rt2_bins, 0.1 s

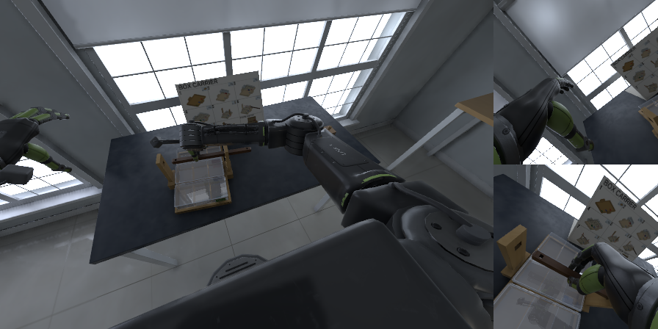R 555 26 150, 0 10 -100, 99 -13 -1, 11, tips 15 32 124, 24 58 125, 6 58 125, -10 41 58, -21 40 53. L 521 311 357, 56 -12 -82, -80 17 -57, 96, tips 15 20 118, 21 -114 120, 4 -114 121, -13 -115 117, -28 -112 97. Base. Camera 93 -22 660, 56 -20 -81, -34 -94 0

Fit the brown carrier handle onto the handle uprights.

0 128 133 128 128 128 128 255 128 128 128 128 128 128 128 128 128 128 129 127 128 129 127 128 128 128 128 128 128 0 128 128 128 128 128 128 128 128 128 128 128 128 128 128 128 128 128 128
